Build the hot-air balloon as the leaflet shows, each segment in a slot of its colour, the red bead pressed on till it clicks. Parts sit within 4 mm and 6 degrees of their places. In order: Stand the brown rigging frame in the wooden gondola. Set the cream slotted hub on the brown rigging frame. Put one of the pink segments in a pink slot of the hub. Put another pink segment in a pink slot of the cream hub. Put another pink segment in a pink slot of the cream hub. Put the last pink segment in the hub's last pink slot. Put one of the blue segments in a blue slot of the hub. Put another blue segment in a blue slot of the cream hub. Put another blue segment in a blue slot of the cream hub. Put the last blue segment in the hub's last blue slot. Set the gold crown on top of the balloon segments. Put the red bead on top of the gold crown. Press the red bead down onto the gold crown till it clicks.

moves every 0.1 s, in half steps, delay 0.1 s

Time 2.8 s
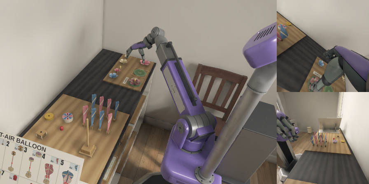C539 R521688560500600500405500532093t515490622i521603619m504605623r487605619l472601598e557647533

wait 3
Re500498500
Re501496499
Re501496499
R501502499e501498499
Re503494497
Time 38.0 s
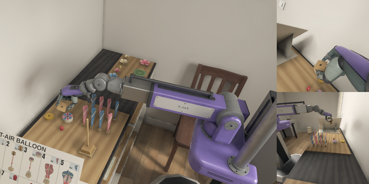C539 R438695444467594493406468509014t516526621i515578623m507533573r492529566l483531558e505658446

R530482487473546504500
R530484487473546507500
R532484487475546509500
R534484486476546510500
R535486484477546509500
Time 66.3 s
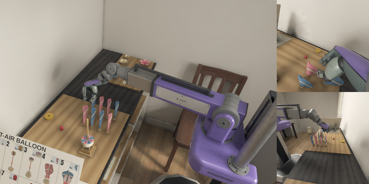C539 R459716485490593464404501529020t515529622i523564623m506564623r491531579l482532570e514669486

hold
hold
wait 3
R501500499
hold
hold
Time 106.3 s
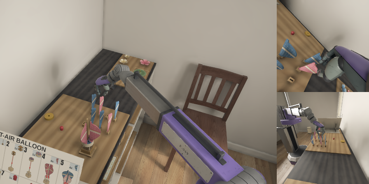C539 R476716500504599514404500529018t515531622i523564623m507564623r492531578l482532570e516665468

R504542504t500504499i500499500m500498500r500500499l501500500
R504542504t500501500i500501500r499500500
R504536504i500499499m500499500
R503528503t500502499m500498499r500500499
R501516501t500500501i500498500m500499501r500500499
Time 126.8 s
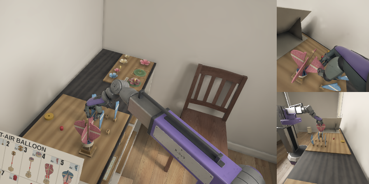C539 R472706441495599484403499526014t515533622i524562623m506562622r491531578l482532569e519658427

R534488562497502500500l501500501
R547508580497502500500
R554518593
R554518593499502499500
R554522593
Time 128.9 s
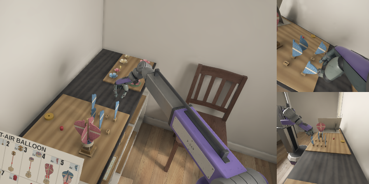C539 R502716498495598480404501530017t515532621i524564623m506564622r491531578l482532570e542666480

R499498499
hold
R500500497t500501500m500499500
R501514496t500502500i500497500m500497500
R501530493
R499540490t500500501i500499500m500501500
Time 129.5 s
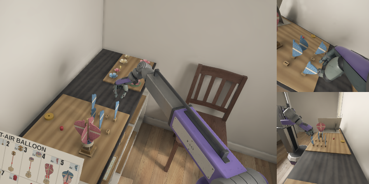C539 R502717498495598480404501530016t515532621i524564623m506563622r491531578l482532570e542667480

R497542489t501505499i499500500m500499500r500500498l501500499
R499538490t500500501r500500499l500501500
R500530492t500502499m500499500
R501514496t500505498i500497499m500497499r500499498l501500499
R501504499t500499500i501499500m501500500r500500501l501500501
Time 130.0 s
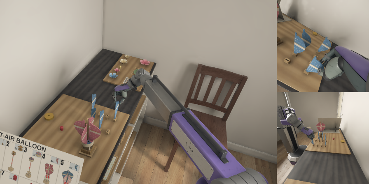C539 R501727496495598480404501530012t515535622i523562623m506561622r491531578l482532570e541676478

Rt500502500m500499500r500500499l501500500
Rt500497502i500503501m500501501r500500501l500500502
Rt500502501i500499500m500497501
Rt500503500i500495499m500496500
Rt500505500m500495500
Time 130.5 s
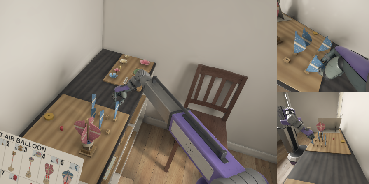C539 R501728496495598480404501530010t515536622i524562623m506560623r491531578l482532570e541677478

Rt500505500i500495499m500495500r500500499
Rt500504500i500495499m500495500
Rt500499500i500495499m500499500
Rt500504498i499499500m500498499l501500500
Rt501510496i499498500m500496498r500499496l501500497
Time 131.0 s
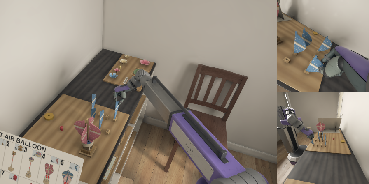C539 R501728496495598480404501530001t515539623i524555621m506555624r491531578l482532571e541677478

Rt502514494i499497499m499494497l502499496
Ri499496499r500499496
Ri499495498m499493496r500499496l502499496
Rr500499496l502499496
Rm500493497r500499496l501499496
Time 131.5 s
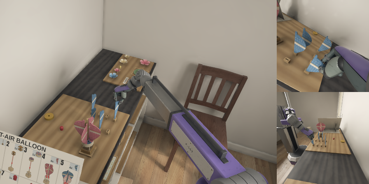C539 R501728496495598480404501530000t515541621i524555621m506554623r492530575l483531566e541677478

Rr500499496l501499496
R500490500
R500476500t501511496r500499496l501500498
R501464499
R501456499r500499496l500501499
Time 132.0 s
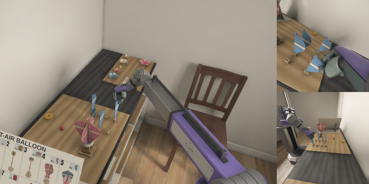C539 R501726496495598480404501530000t515541622i524555621m506554623r492529570l484529560e541675478

R501456499
R500460500
R500470500t501512495r500500497l500501499
hold
R501496499
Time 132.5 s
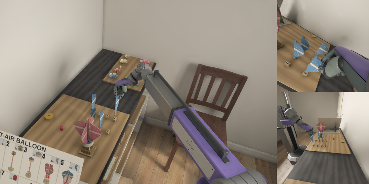C539 R501716496495598480405501530000t515541622i524555621m506554623r492528567l483530558e541667478

R501498499
Rr500501498
R497496489500502500500
R493490470500506500500
R484484445501514501500
R477478424503520500500
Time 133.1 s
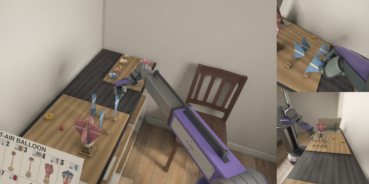C539 R500715494494598480405501531000t515541622i524555621m506554623r492529565l483531557e541666475

R472474408503524500500
R472474403501528499500
R471474401501532499500
R471474401503536500500
R471474401503540500500
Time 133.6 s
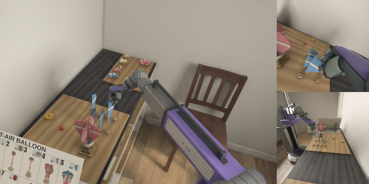C539 R493709471491598484415501552000t515541622i524555621m506554623r492529565l483531557e536661446

R472474403503540500500
R471476404501540501500
R471476404500538500500
R474478415500530500500
R474484432501522499500
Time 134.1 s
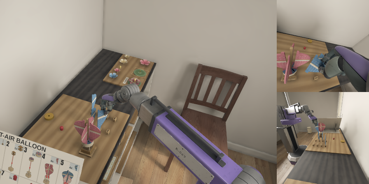C539 R485703446486599490439499579000t515541622i524555621m506554623r492529565l483531557e529656413

R476496454500514500500
R477506472
R484508487
R491504494
hold
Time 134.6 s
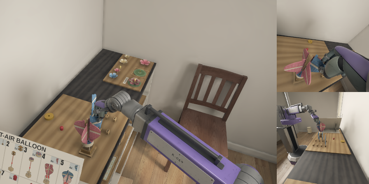C539 R479702435485599493448499585000t515541622i524555621m506554623r492529565l483531557e524656401

hold
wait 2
R501500501
R503500503
hold
hold
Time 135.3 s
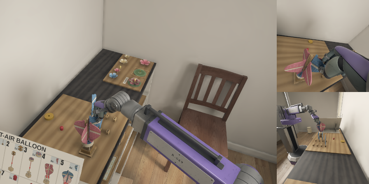C539 R479703435485599492448499585000t515541622i524555621m506554623r492529565l483531557e523656401

hold
R503500500
R501504499
R501506499
R501506499
R501506501
R501506501
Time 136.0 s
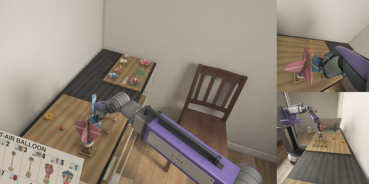C539 R479704435485599492448499585000t515541622i524555621m506554623r492529565l483531557e523657401

hold
hold
hold
hold
hold
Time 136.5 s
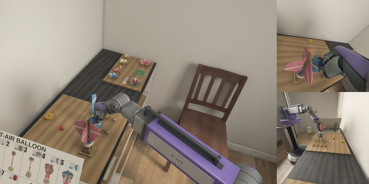C539 R479705435485599492448499585000t515541622i524555621m506554623r492529565l483531557e523658401

R501500499i499496499m499492496r499500498l501500500
R501508499
R500518500
R501522501
R503520500t500509497i499496499m500495497r500500499
R503512500t500503499i500499500m500498499l500500501
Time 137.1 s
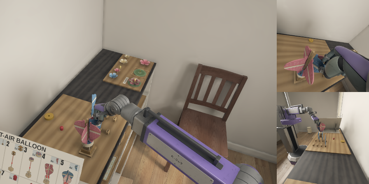C539 R479708435485599492448499585000t515541622i524555621m506554623r492529564l483531556e523660401

Rt500499500i500501500m500501500r500500501l500500501
Rr499500500l501500500
Rt500499500i500501500m500501500r500500499l501500500
Ri500501500m500501500r500500499
Rt500497500i500503501m500503500
Rt500495500i500505501m500506500r500500503l500500503
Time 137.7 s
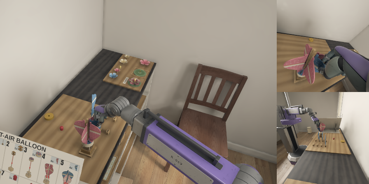C539 R479710435485599492448499585002t515539622i524557622m506556623r492528565l483531556e524661401

Rl500500508
Rr499502509l500500506
Rl500501509
Rr500501504
Rr500501503l500501505
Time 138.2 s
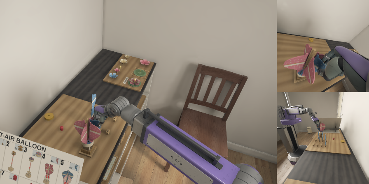C539 R479710435485599492448499585012t515534622i524562623m506562623r491530574l483531565e524661401

Rr500501503l500501504
hold
hold
R503480500l500501502
R506462503
R509454514499496499500
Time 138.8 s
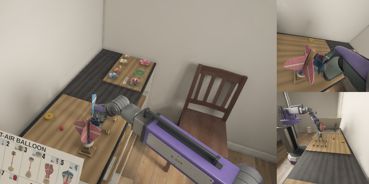C539 R479707435485599492448499585012t515534622i524562623m506562623r492531578l482532570e524660401

R509460528496490499500t500498500i500501500m500501500
R506476559489478500500t500497500i500502500m500502500
R505498586483468500500i500502500
R504516599483460503500
R505528598484458507500
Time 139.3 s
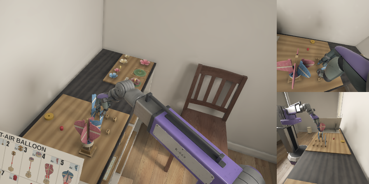C539 R481702448488598481433506574017t515531622i524563623m506563623r492531578l482532570e525654417

R506536593489458511500
R506542588490458513500
R508544581493458513500
R508544575496458513500
R506534557497466511500
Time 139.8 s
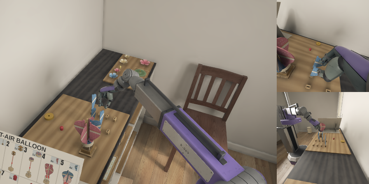C539 R482712471489594468410504543017t515531622i524564623m506564623r492531578l482532570e527663454

R502520538497478509500
R503508517499488504500
R501502504
hold
hold
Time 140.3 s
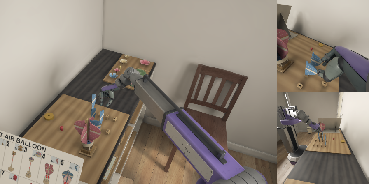C539 R483717478489593464404500529017t515531622i524564623m506564623r492531578l482532570e528670469

hold
hold
R500496497
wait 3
R500514492t500503500i500499500m500499500
R498530487t501507498i499496499m500497499r500499498l501500499
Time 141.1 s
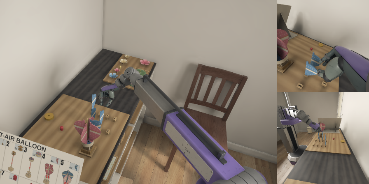C539 R483716478489593465404500529017t515531622i524564623m506564623r492531578l482532570e528670469

R497538483t500502500i500498500m500498500r499500500l500500501
R497540483t500502500i500498500m500499500r500500499
R497536483t500505499i500498500m500498499r500500498l501500499
R497528486t500499500i500501500m501500500r501500500l501500501
R499516493i500501500r500500501
